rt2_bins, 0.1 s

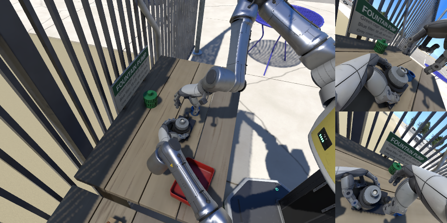R 581 -223 125, 0 0 -100, 84 -55 0, 66, tips 12 9 134, 26 92 136, 7 92 136, -11 44 69. L 601 -184 34, -67 -62 -41, -68 73 0, 69, tips 12 -9 134, 27 -94 136, 8 -93 135, -11 -47 60. Camera 603 349 729, 7 -67 -74, -100 -9 -1

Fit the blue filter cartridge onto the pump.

0 121 113 128 128 128 162 93 128 128 128 128 128 128 128 128 128 128 128 128 128 128 128 128 128 128 122 128 128 128 128 128 128 128 128 128 128 128 128
